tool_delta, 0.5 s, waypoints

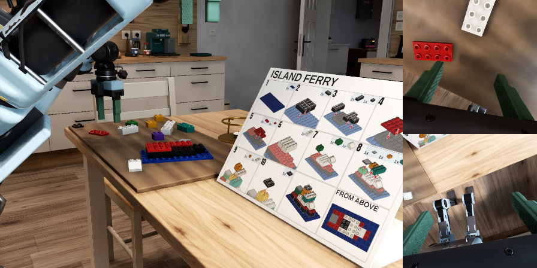R -5 -30 665, 0 100 0, 35 0 -94, 110. L -299 262 1245, 1 100 -1, 76 -2 -64, 72. Base. Camera 341, 0 25 97, 100 0 0

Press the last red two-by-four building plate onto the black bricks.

R500500500 L498434519502500481500 B500500500
